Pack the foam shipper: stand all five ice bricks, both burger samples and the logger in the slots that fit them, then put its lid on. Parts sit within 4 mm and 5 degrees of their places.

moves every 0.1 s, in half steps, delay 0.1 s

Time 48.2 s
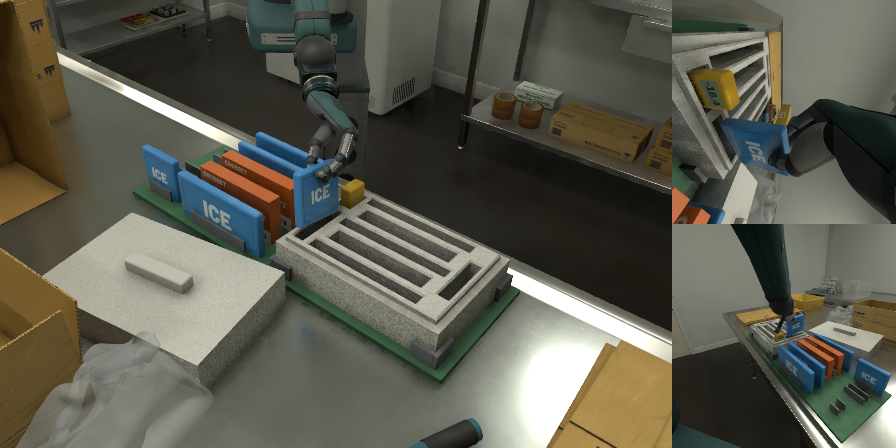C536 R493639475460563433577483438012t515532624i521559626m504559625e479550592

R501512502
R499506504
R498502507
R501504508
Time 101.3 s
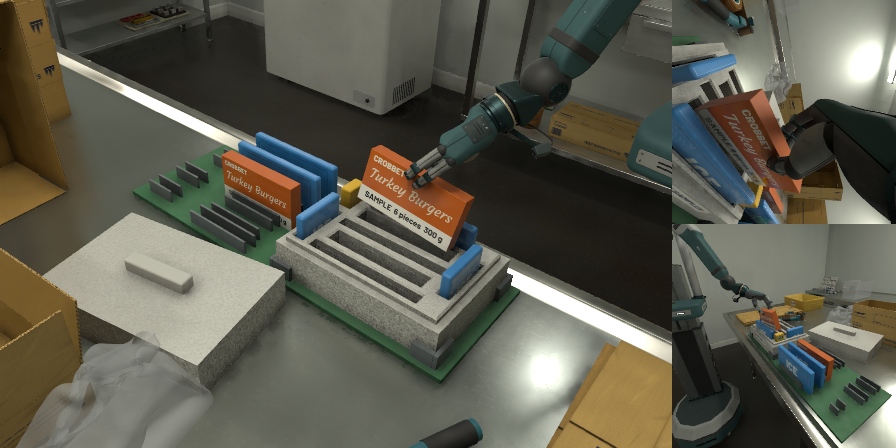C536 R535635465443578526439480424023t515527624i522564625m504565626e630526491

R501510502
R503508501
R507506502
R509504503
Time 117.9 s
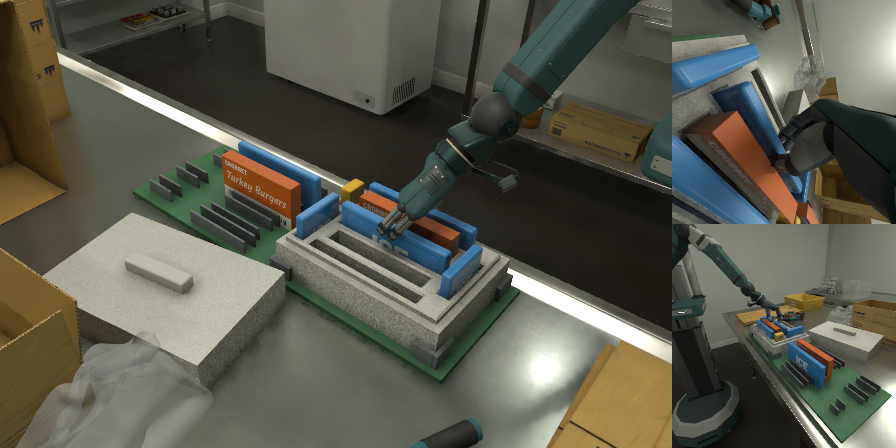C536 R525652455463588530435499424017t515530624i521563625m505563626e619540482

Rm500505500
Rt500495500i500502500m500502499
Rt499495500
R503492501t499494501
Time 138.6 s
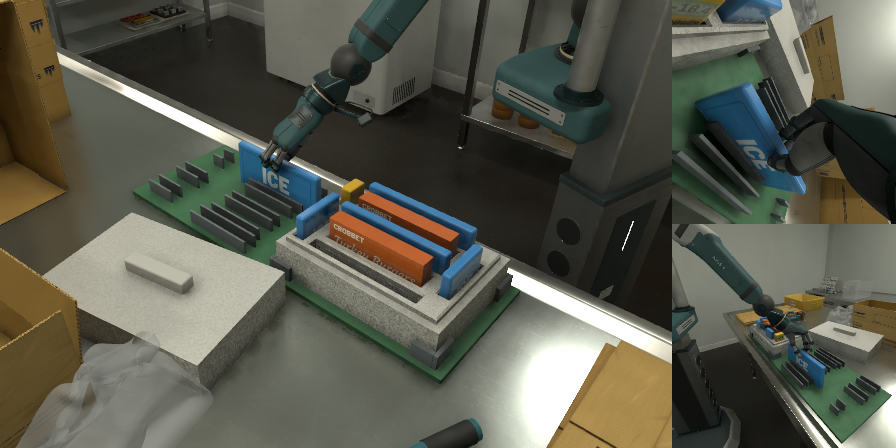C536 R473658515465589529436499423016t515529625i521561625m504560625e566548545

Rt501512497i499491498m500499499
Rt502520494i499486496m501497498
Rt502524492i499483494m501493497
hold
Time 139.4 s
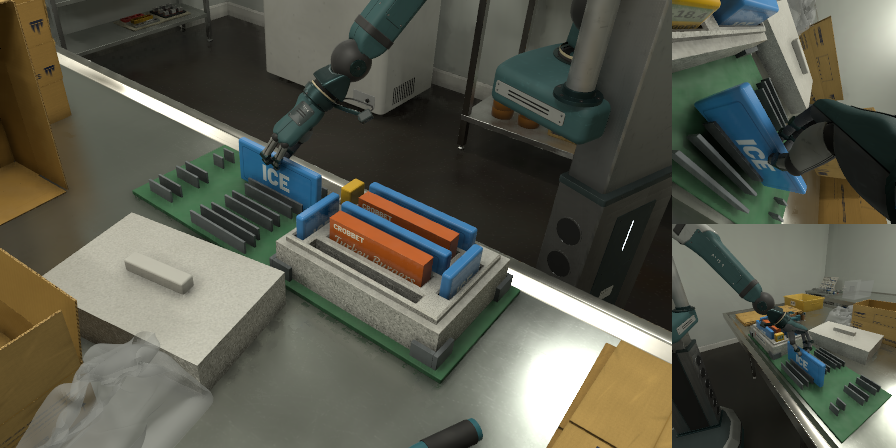C536 R473651515465589529436499423013t516532624i522559626m505560625e569545546

R500398500
R500388500
R492398515499502503500
R479416540498506507500
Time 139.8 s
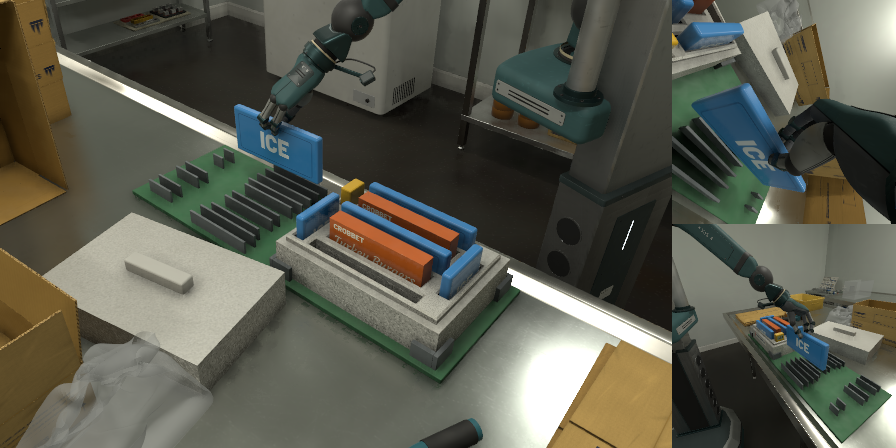C536 R472632516464589529435499424013t515532624i522559626m505560625e576535549

R465444568497512511500
R456466586497514516500
R453482595496516520500
R457488600498516520500
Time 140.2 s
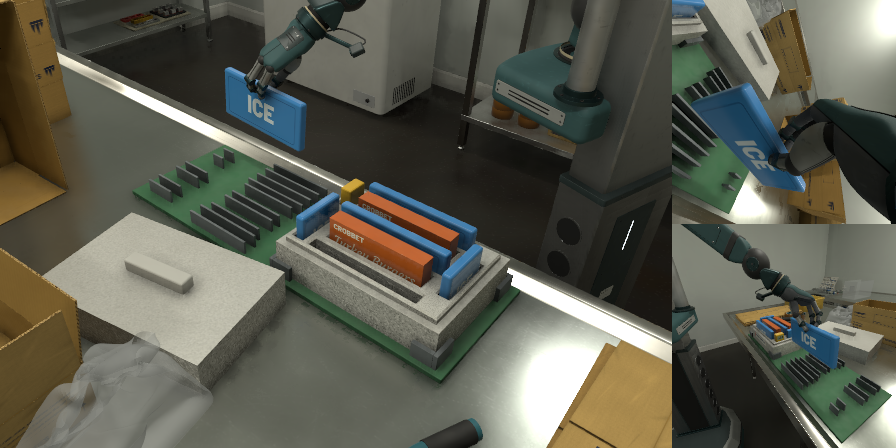C536 R464624531458586530429490430013t515532624i522559626m505560625e577533555

R462490596497516518500
R469492586499514517500
R480494561500510513500
R491496530
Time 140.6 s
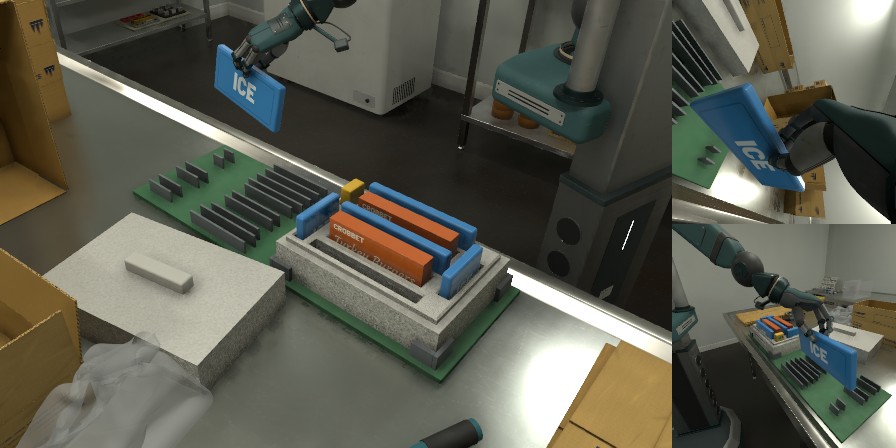C536 R457622548452581533424481438013t515532624i522559626m505560625e575534561

R499496511t504522492
hold
hold
hold
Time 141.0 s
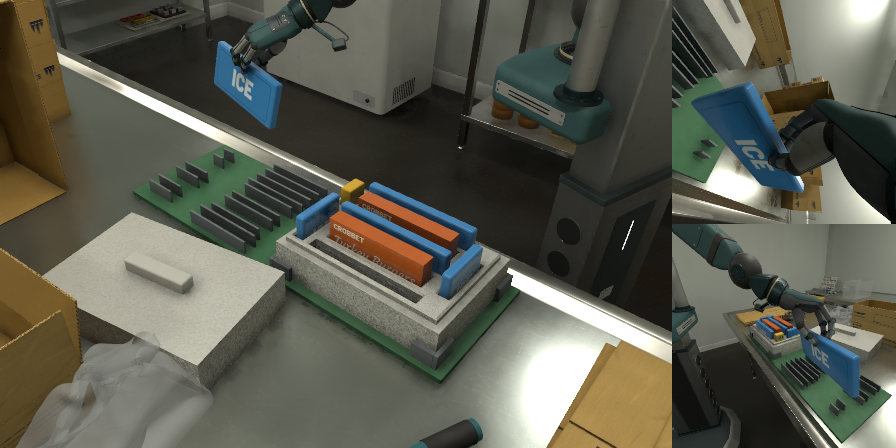C536 R456622549452581534424481438013t516532624i522559626m505560625e575534561

B499500500
B494500502
B486500505
B475500509
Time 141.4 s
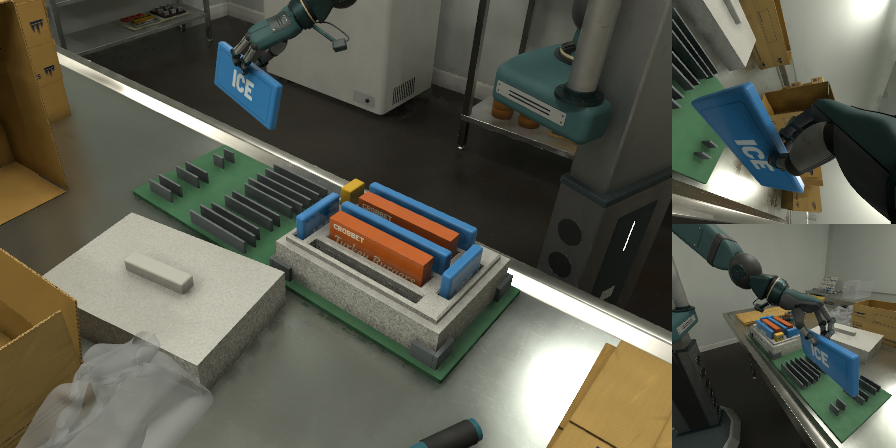C536 R457622547452581534424481438013t516532624i522559626m505560625e576534559

B464500513
B454499517
B446499520
R503496497 B440499522
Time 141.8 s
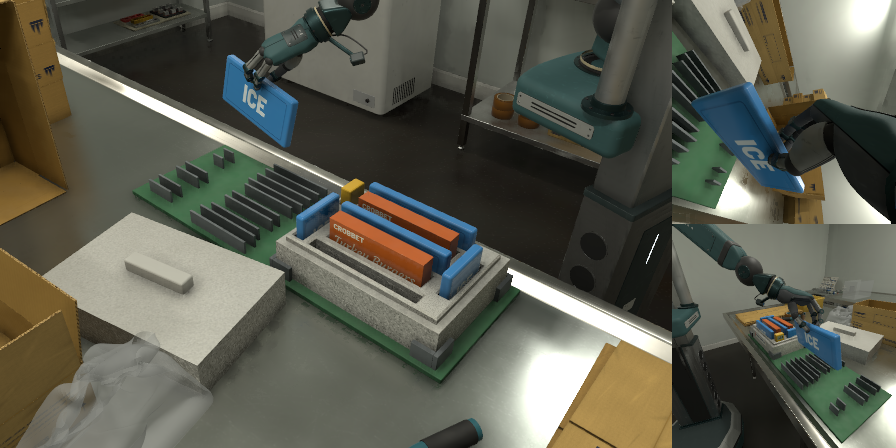C536 R470622519450581531428481434013t516532624i522559626m505560625e586534541

B435499523
R502496499 B431498526
B428498526
B428498525
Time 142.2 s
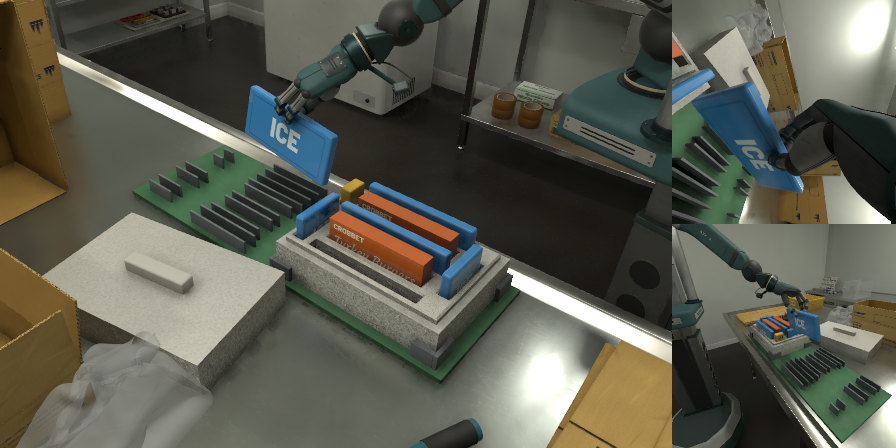C536 R486622487448581528432481429013t516532624i522559626m505560625e603534514

B430498524
B433498524
Ri498482493m500495498 B437499522
B444499519
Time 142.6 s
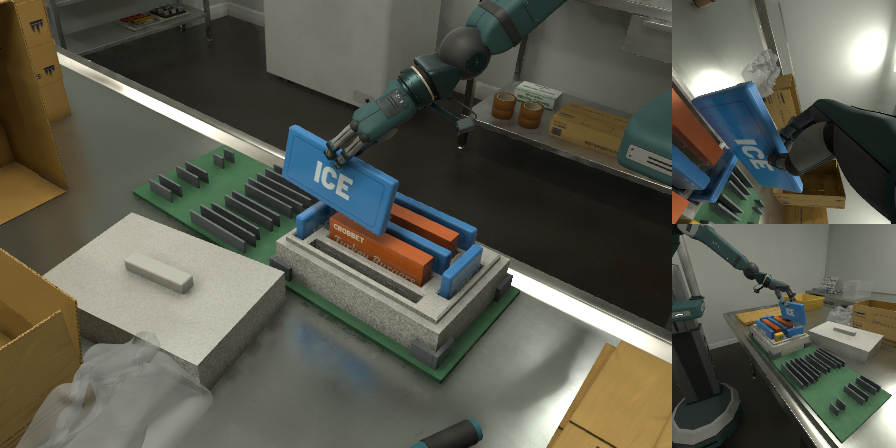C536 R508622454446581524437481425013t516532624i522559626m505560625e621534488

B452499517
R499498504 B461499514
B470500510
B481500506
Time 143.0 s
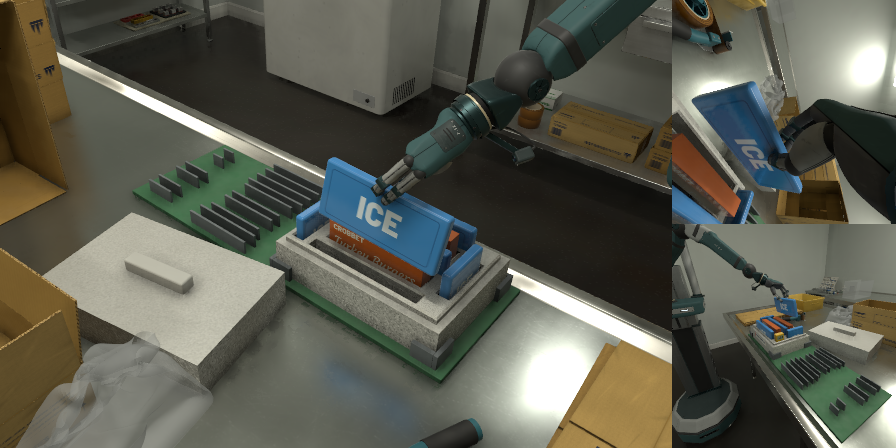C536 R522622433445581522441481422013t516532624i522559626m505560625e634534473

hold
hold
hold
R483502524502502506500 B499500500
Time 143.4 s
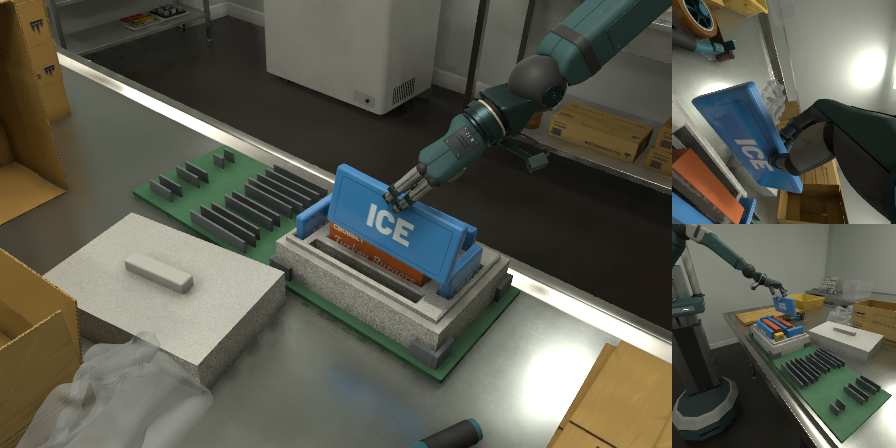C536 R523622433445581522441481422013t516532624i522559626m505560625e635534472

R468508546501506510500
R464530551501506510500
R473548540500504506500
R486554521501502504500
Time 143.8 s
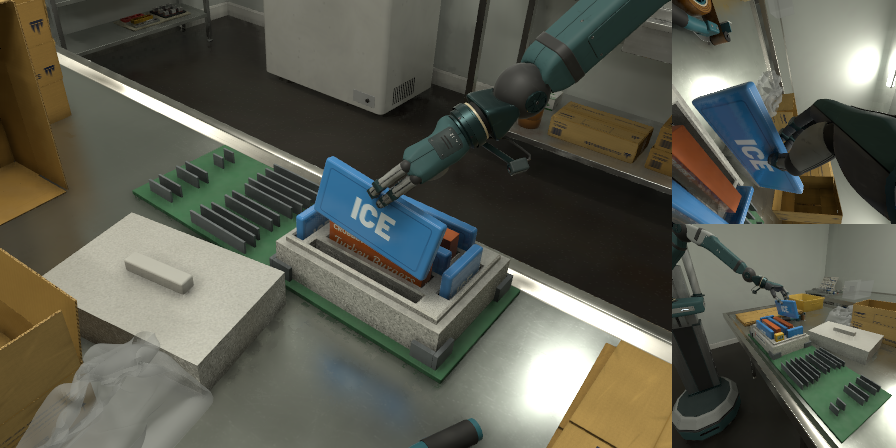C536 R517628441442577525439478424013t516532624i522559626m505560625e630538473

R496544508
R501532502
R501520502
R503514501
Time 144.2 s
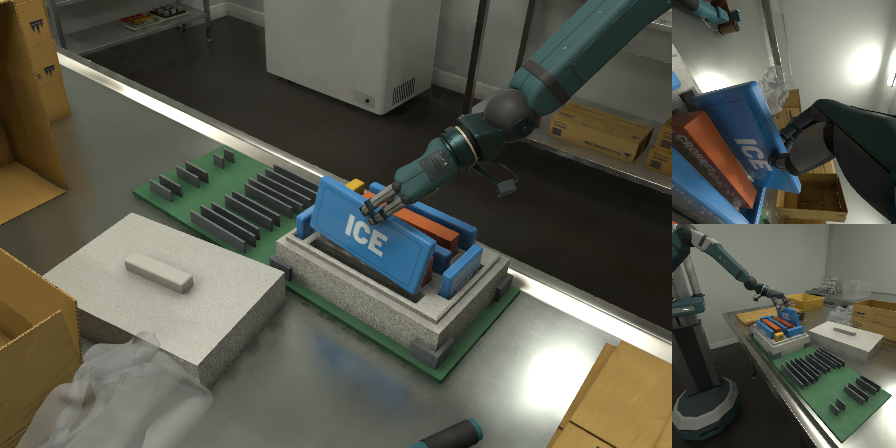C536 R516636442441577525439478424013t516532624i522559626m505560625e627542473

R503508501
R505506503
R507502502
R508504499
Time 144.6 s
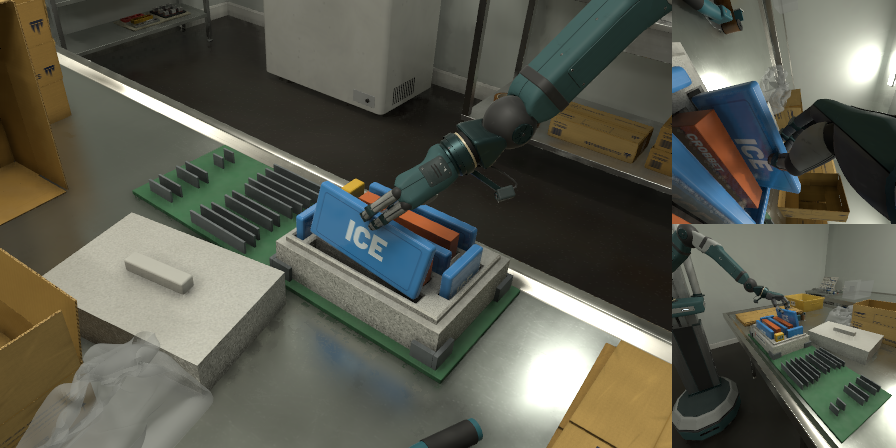C536 R517638442441577525439478424013t516532624i522559626m505560625e626543473

R507506496
hold
hold
hold
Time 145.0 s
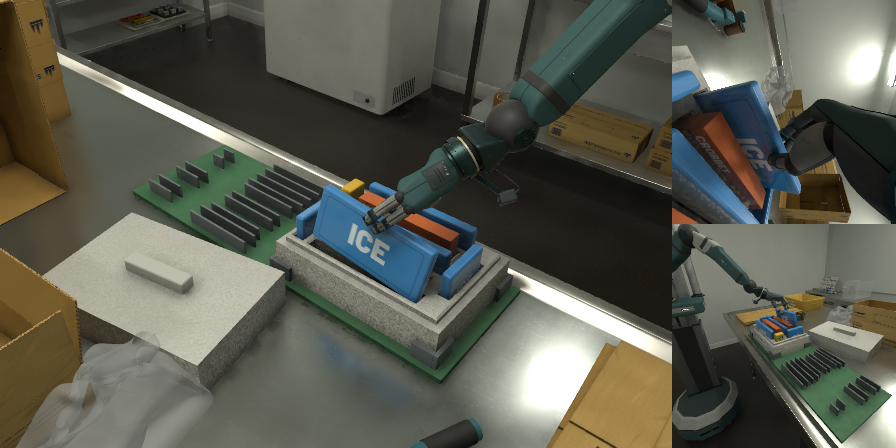C536 R517639442441577525439478424013t516532624i522559626m505560625e626543472

R494508496503500491500
R489520491505500484500
R482530491506500479500
R481534493507500477500
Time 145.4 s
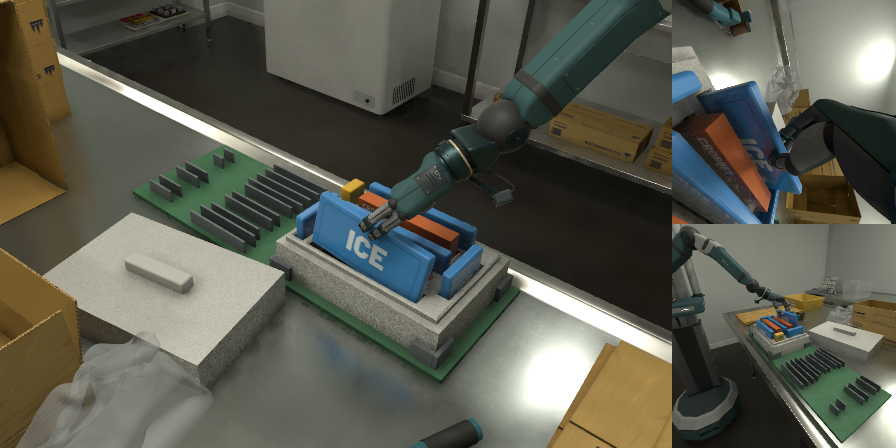C536 R515643441449581527437486423013t516532624i522559626m505560625e624547471

R480538496505500477500
R482536495505502482500
R489530497503500489500
R496518499
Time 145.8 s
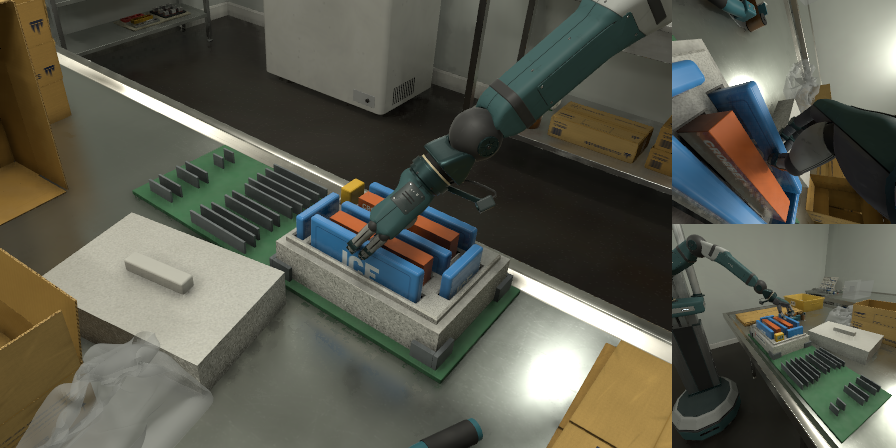C536 R512651440460587530436498423013t516532624i522559626m505560625e619555470

hold
Rt502521493i498481492
hold
hold
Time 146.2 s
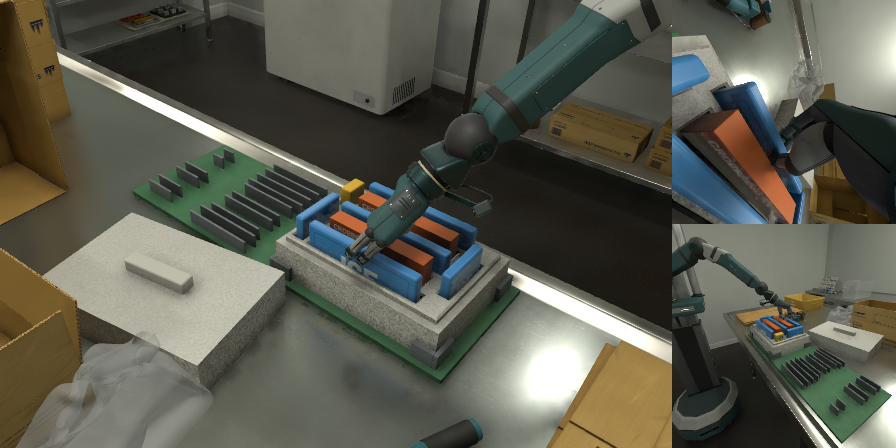C536 R512652440460587530436498423013t515532625i520559626m505560625e618556470

R501498502
hold
hold
R499498503m500496499
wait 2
R499500503t501511497i501490497m500498499
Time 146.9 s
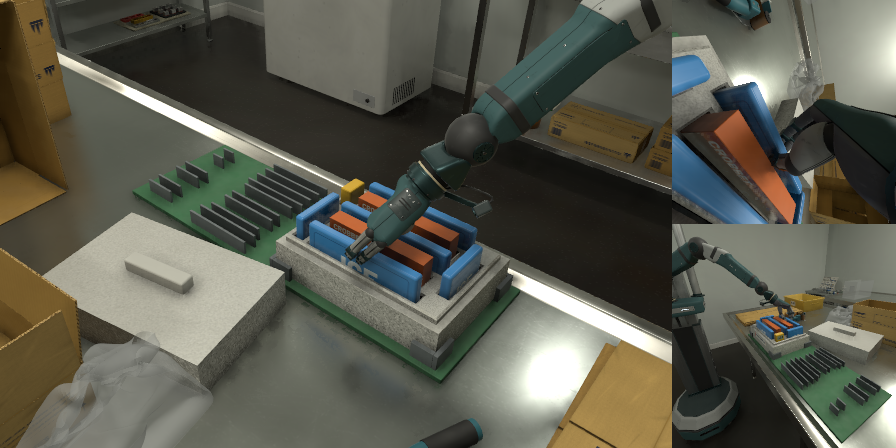C536 R512652440460587530436498423013t515531625i519558626m504560625e618556470

Rt499500500i500499500m500500499
Rt500498500i499502500m500502500
Rt500496500i499504500m500504500
Rt500495499i500509499m500507500
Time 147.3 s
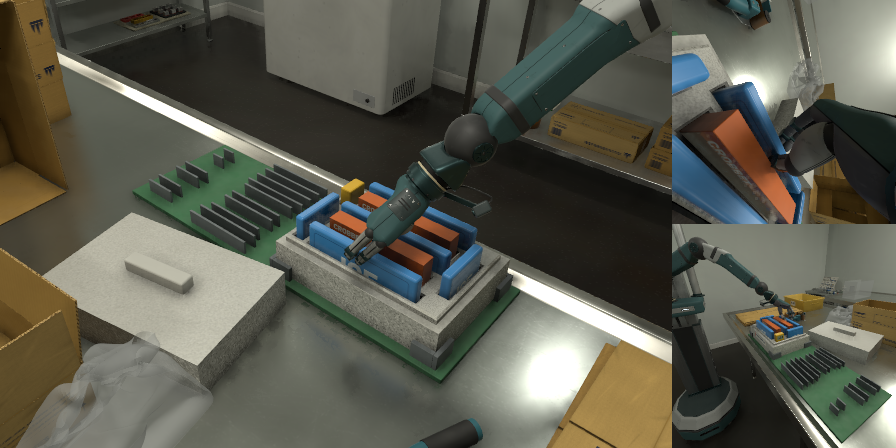C536 R511652440460586530436497423017t516529625i519561626m504562625e618556470

R503500501500500500500i501508499m500505500
Rt499495499i501504499
Rt499494500
R503490501t499494501i501499500
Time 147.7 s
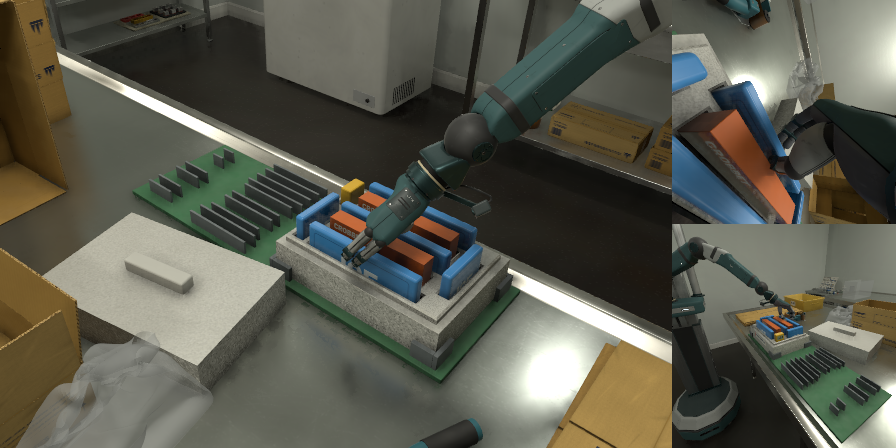C536 R511652440460586530436497423024t516528623i520567625m504567625e618556470

R503472501
R497456516500504500500t499495501
R484450541499508498500t500499500
R472462570499512498500t500503500
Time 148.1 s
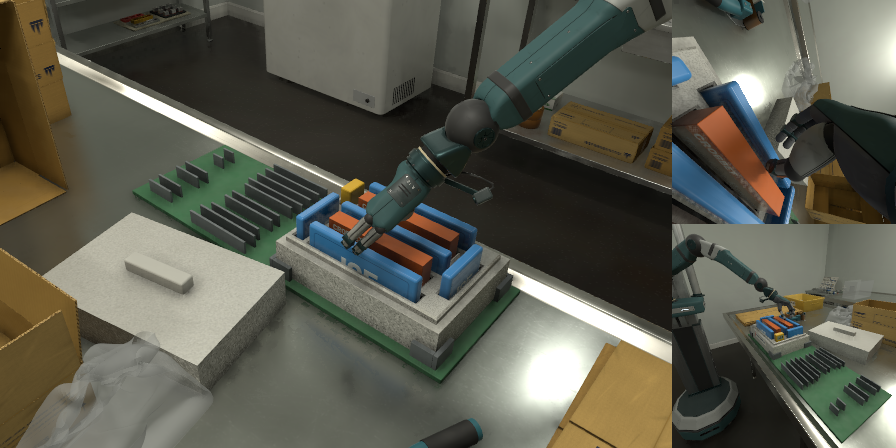C536 R510645444461587531434497425029t515523624i521567625m504567625e620553472

R462480592499516498500
R462496603497518499500
R465502608497520497500
R468502609499520496500t500501500
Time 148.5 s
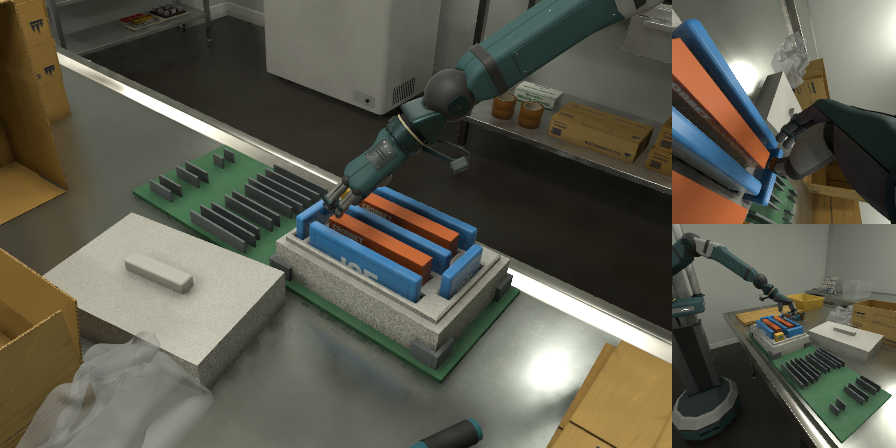C536 R502642466468588535424498435026t515526624i521567625m504567625e617554480

R470502610499518498500
R473502612499518498500
R477502612497518499500
R482502613497518499500
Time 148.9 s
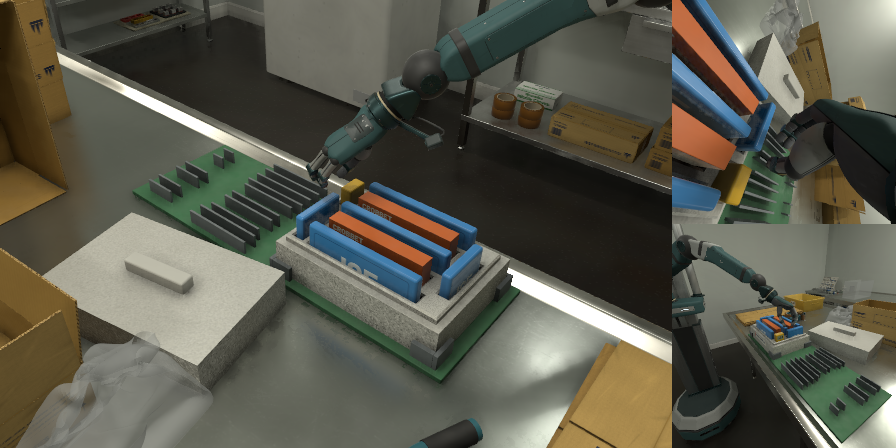C536 R497643489474589538416499446025t515527624i521567625m504567625e614559489

R486500614497518499500
R489502615499518498500
R491502616499518498500
R495502615497518499500
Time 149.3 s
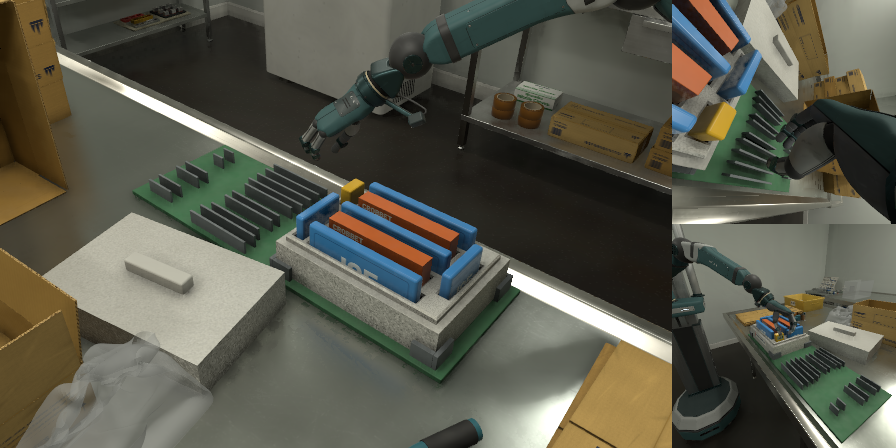C536 R495644509480590540410499456025t515527624i521567625m504567625e612563498

R497500614498518501500
R501502615498518501500
R505502614497518499500
R509502615497518499500
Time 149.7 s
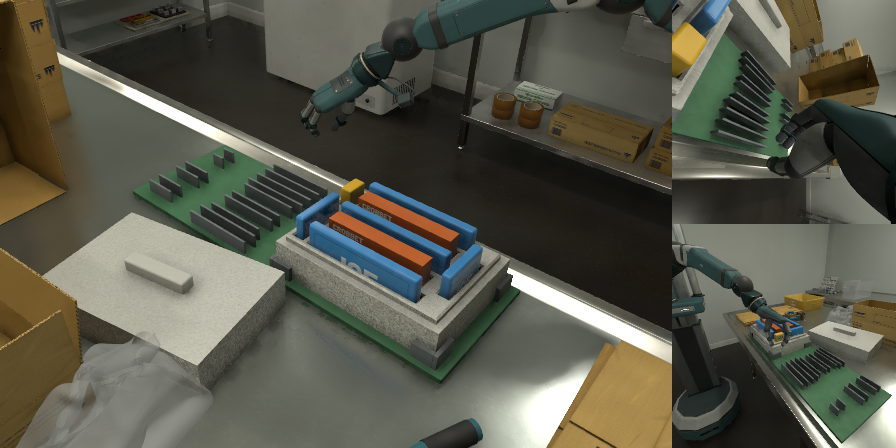C536 R495644532486590540405499468025t515527624i521567625m504567625e612567507

R511502614499518498500
R513502605499516498500
R513502592499514498500
R511500566500510500500
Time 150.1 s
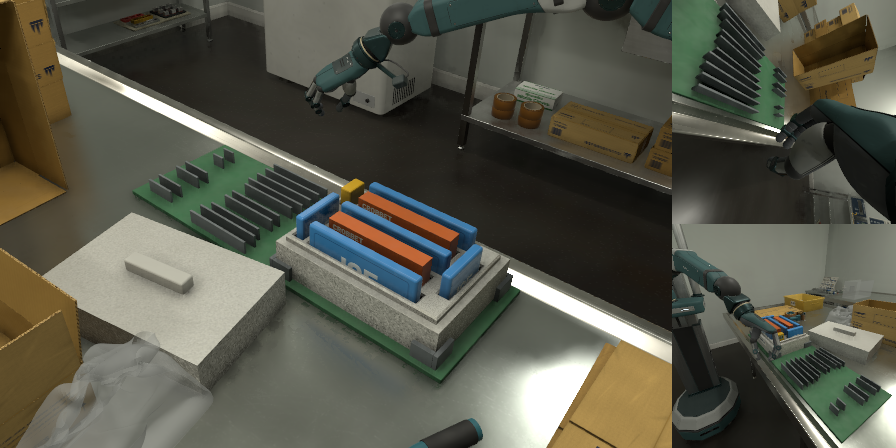C536 R498644553492591540402500479025t515527624i521567625m504567625e612573516

R507498534
R503500510
hold
hold
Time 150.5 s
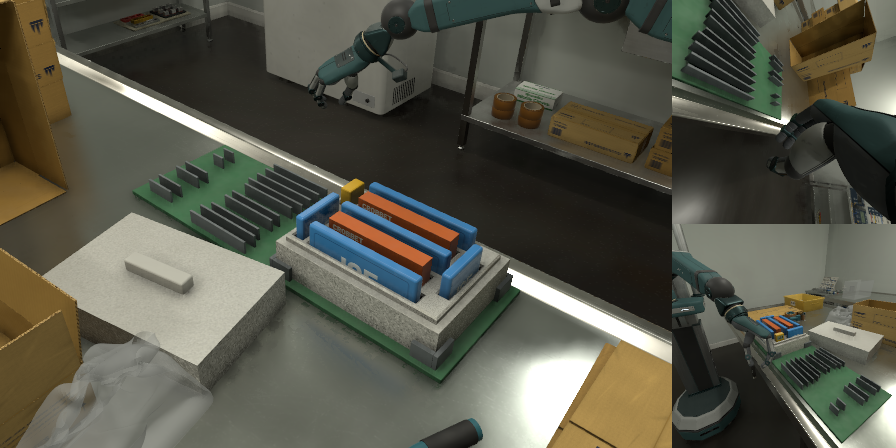C536 R499644557492591541402500481025t515527624i521567625m504567625e612574518

B503500500
B511500500
B522500501
B533500502
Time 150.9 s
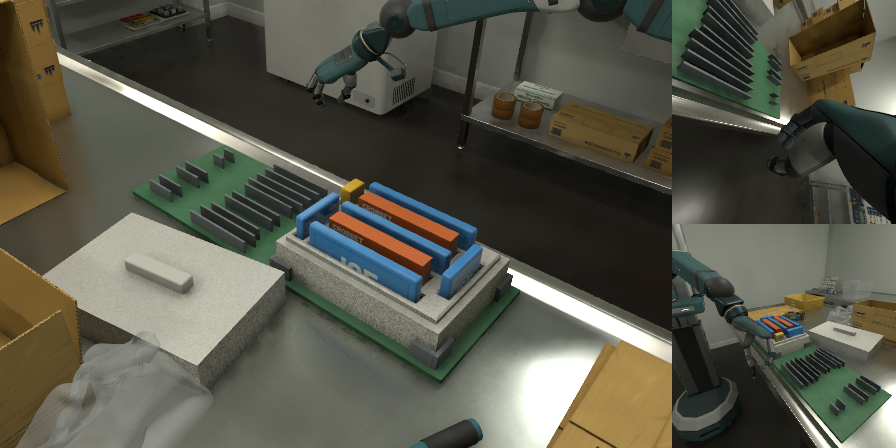C536 R496644560492591541402500481025t515527624i521567625m504567625e609574521

B543500503
B553500503
B560500503
B566500503
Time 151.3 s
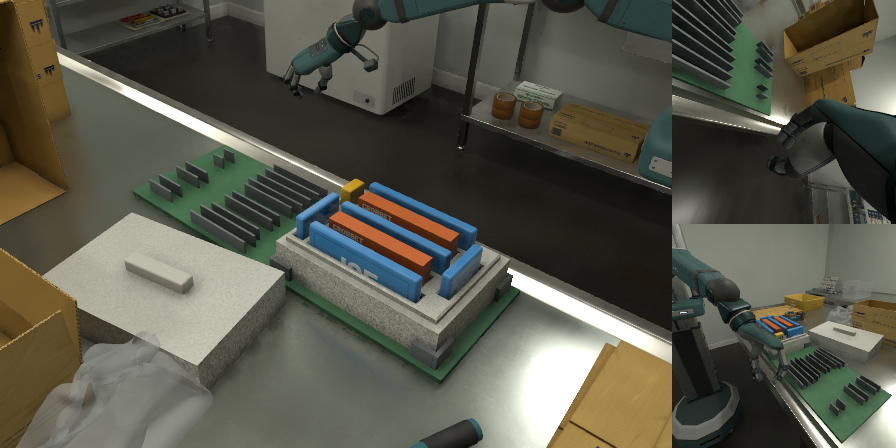C536 R480644573492591541402500480025t515527624i521567625m504567625e594574534

B569500504
B570500504
B569500504
B566500503
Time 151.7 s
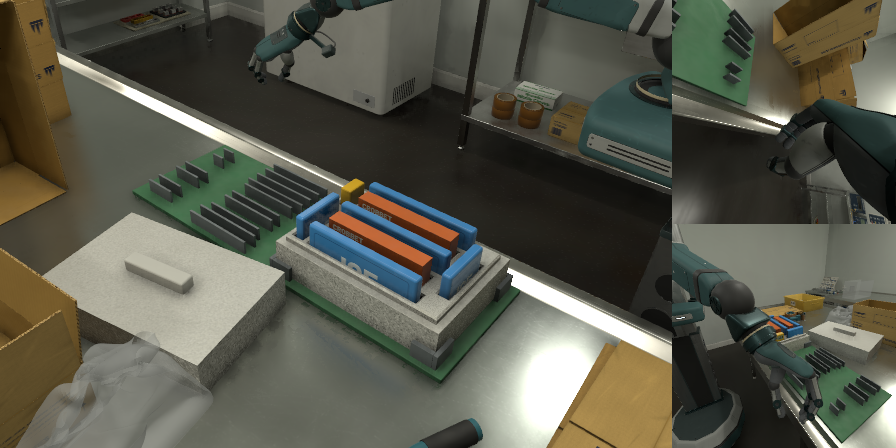C536 R456644592491591541402500479025t515527624i521567625m504567625e573574553

B561500503
B554500503
B546500503
B535500502
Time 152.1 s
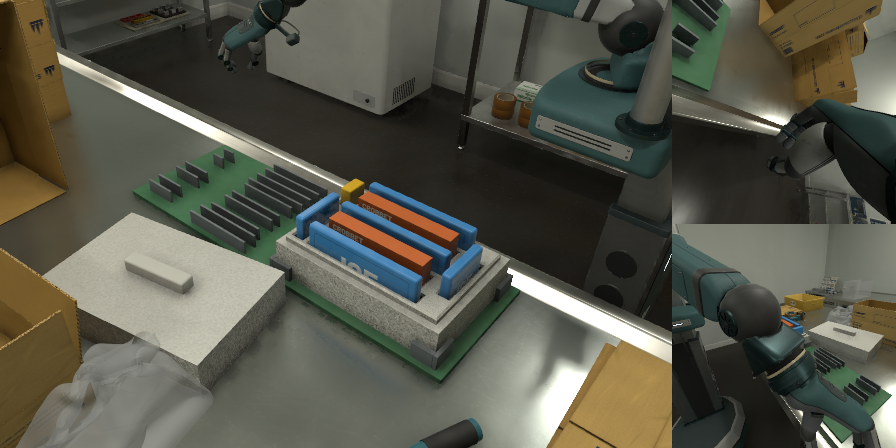C536 R440645605491591541402500479025t515527624i521567625m504567625e556574568

B524500501
B512500500
B504500503
B502500511
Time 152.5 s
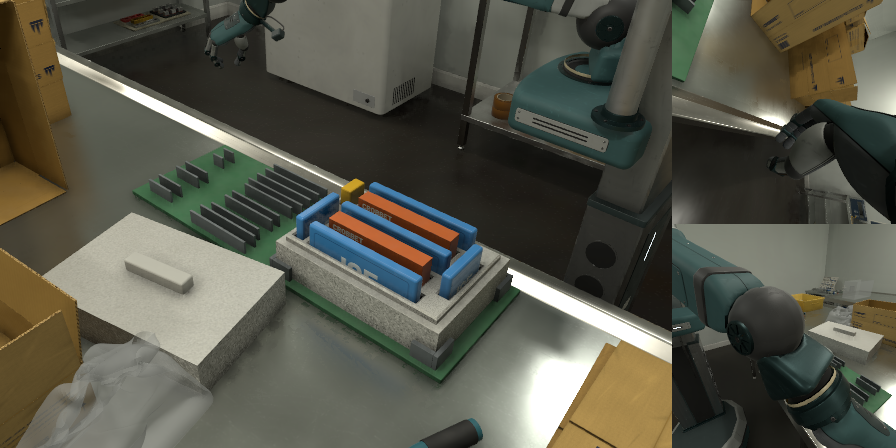C536 R436645608491591541402500478025t515527624i521567625m504567625e551574572

B504500523
R497502499 B507500534
B510501545
B512501555
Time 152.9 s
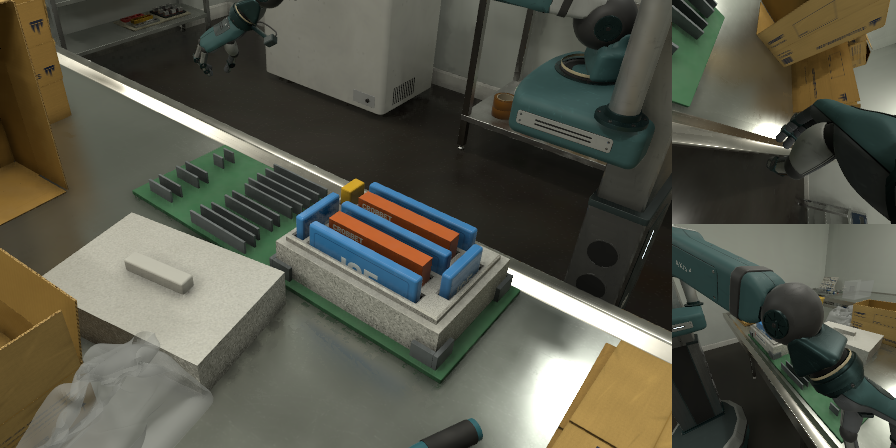C536 R429645590487591540405500469025t515527624i521567625m504567625e546574565

R499498498 B513501563
B515501569
B516501576
R500500500 B517502581
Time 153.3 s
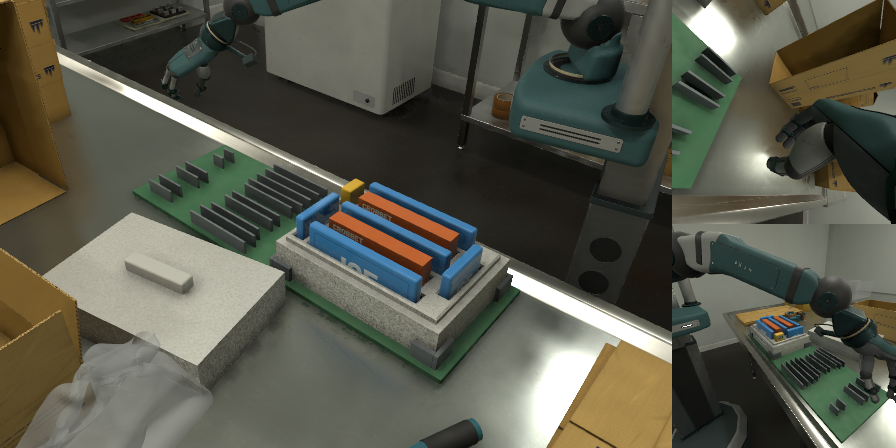C536 R418644551480591536413500451025t515527624i521567625m504567625e538574550

R501500497 B518502583
R501500497500500500500 B518502583
B518502581
B517502579
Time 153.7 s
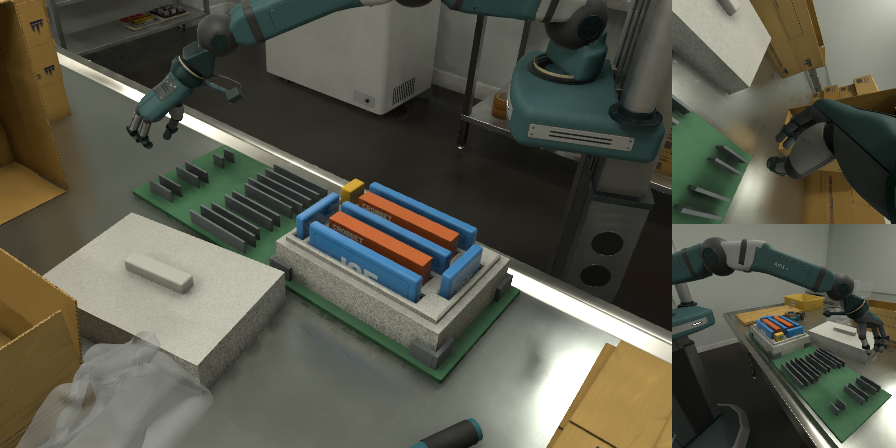C536 R415645502472591530427500432025t515527624i521567625m504567625e532574529

B517501576
B515501571
B514501564
R501498502 B512501556
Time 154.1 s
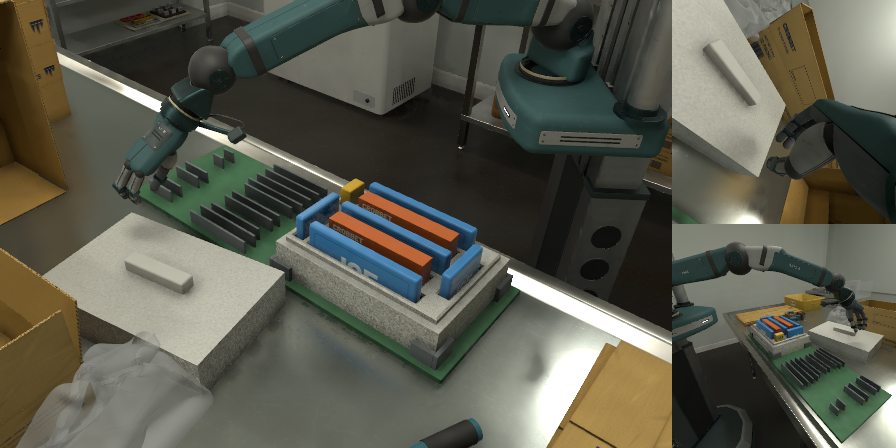C536 R422645460466591524442500418025t515527624i521567625m504567625e531574511

B510501546
B507501536
R501500502 B505501525
B503501514
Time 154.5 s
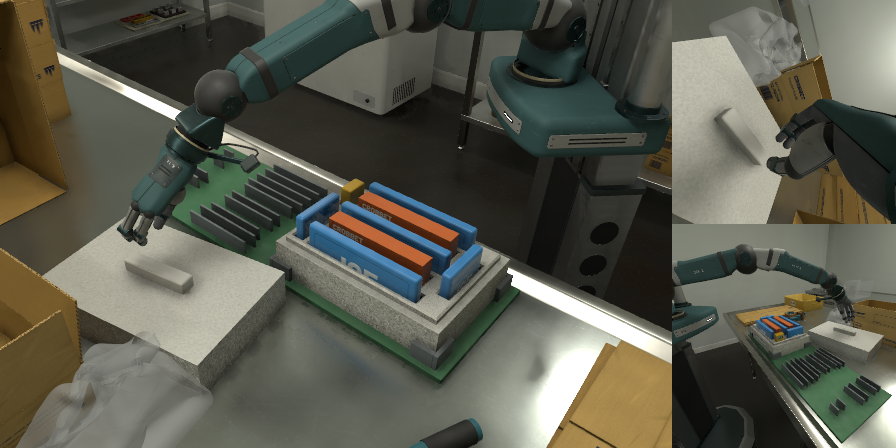C536 R430644439464591520451500413025t515527624i521567625m504567625e532574501

R497500505
hold
hold
hold
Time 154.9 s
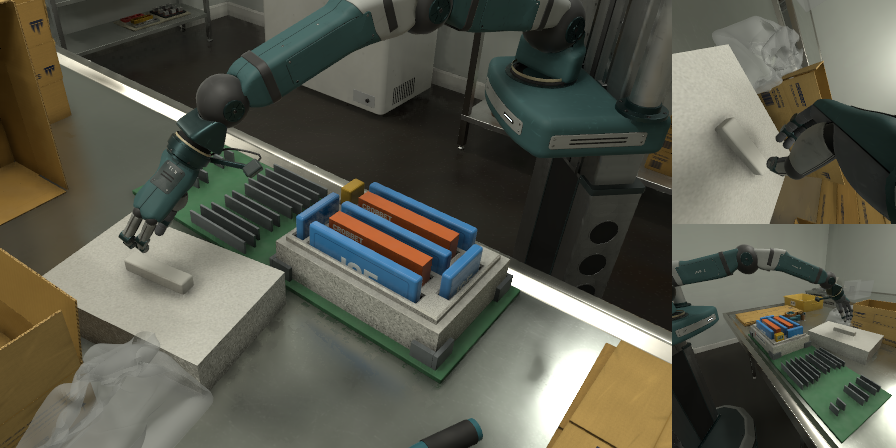C536 R430644438464591520452500412025t515527624i521567625m504567625e532574500

hold
hold
R502510499t500493500i500507500m500507500
R502520499t500490500i500510500m500511500
R504528499i500509500
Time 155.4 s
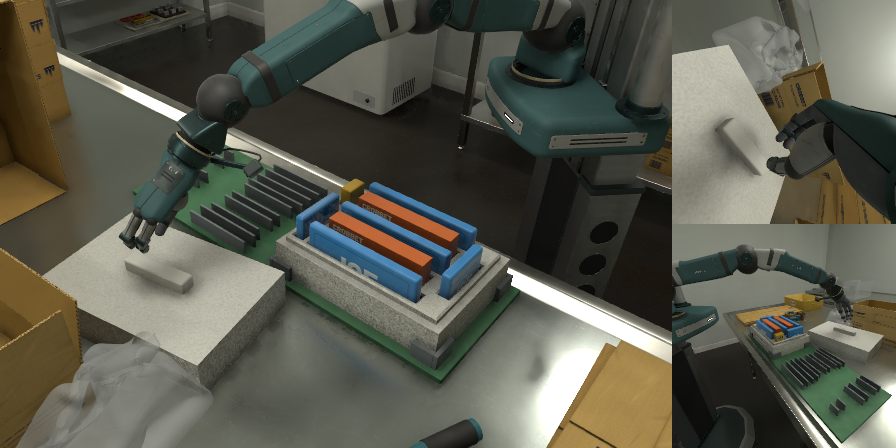C536 R430646438464591520452500412036t515522624i521572625m504572625e532575500

R504530499
R504528499
R502528499
R502524499
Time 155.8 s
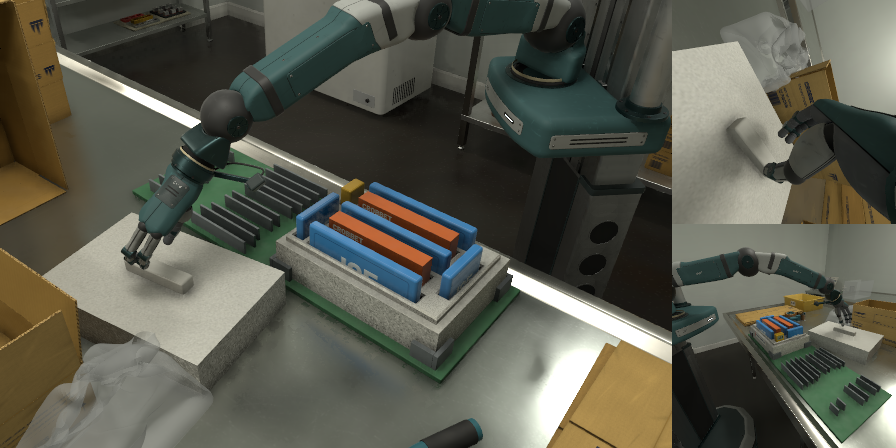C536 R431652437464591520452500412045t515517624i521577625m504578625e532578500

R502524499
R502528499
R500534500
R500532500
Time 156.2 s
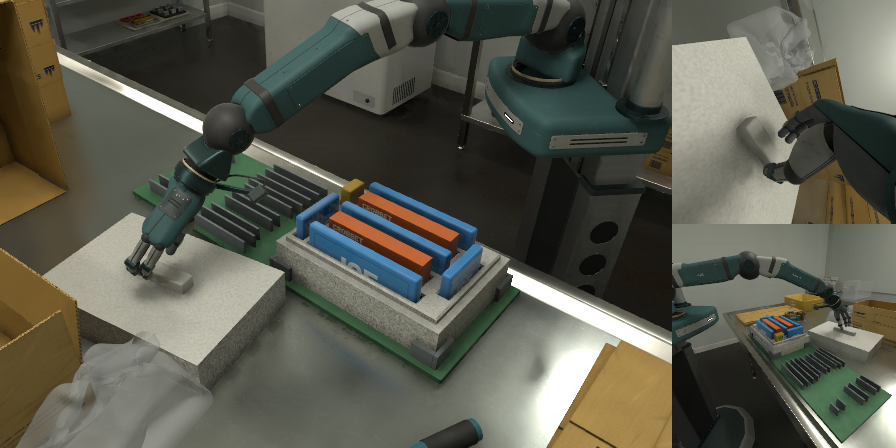C536 R431657437464591520452500412045t515517624i521577625m504578625e531581499

R498522501
R500512500
hold
hold
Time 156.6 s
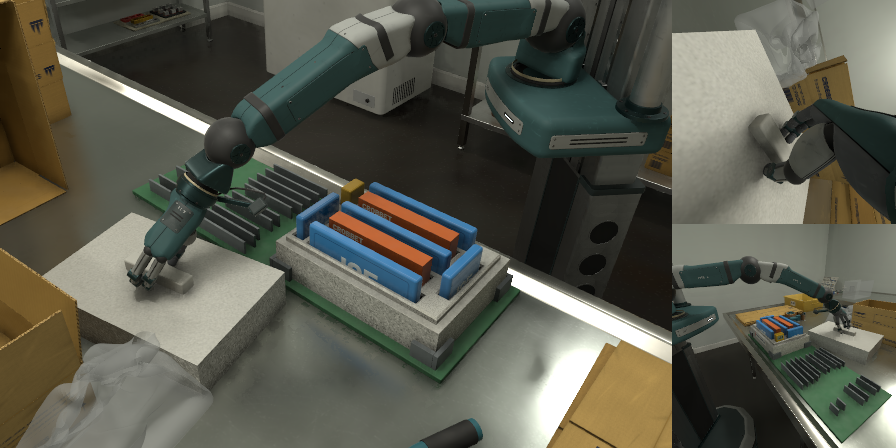C536 R431661437464591520452500412045t515517624i521577625m504578625e531583499

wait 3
R502500499
hold
Ri500501500
Ri500501501
hold
Rt500505500i500496500m500495500
Ri500494500
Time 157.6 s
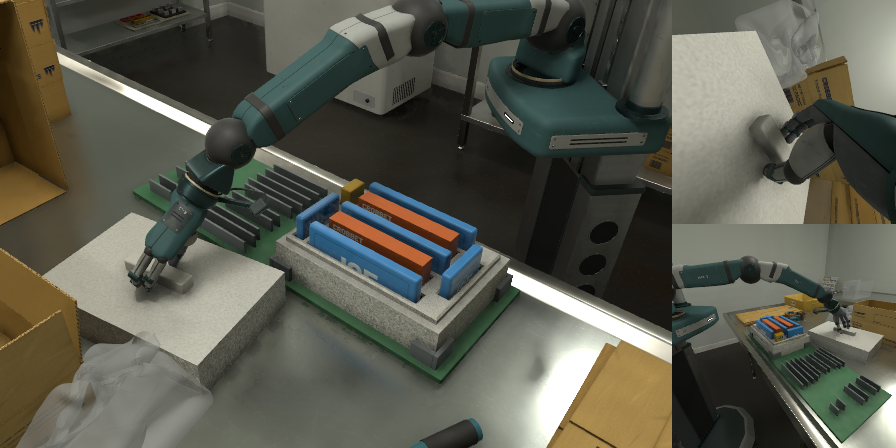C536 R431661437464591520452500412046t515517624i521577626m504577625e531583499

Rt500505500i500494499
Rt500504500i500494500m500495500
Rt500504500i500494500
Rm500495500
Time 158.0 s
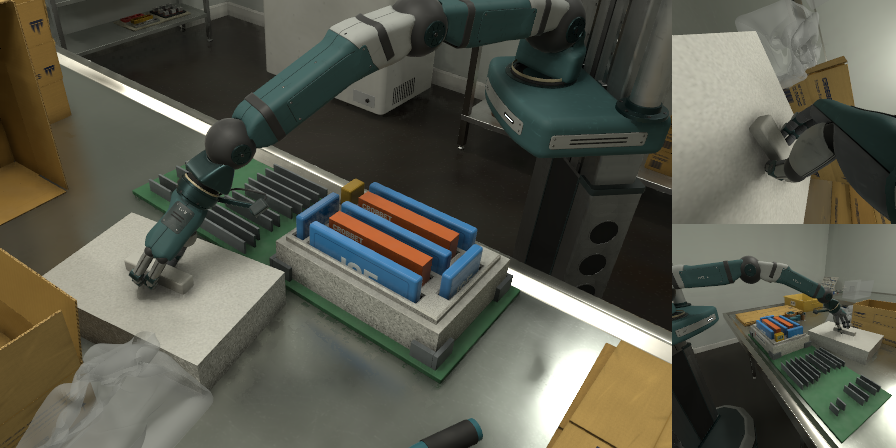C536 R431661437464591520452500412033t515523624i521570625m504571625e531583499

Rt500504500i500494500m500495500
Rt500504500i501494500m500495500
Rt500504500i501499500m500495500
R501502502t500504499i500496499m500499500
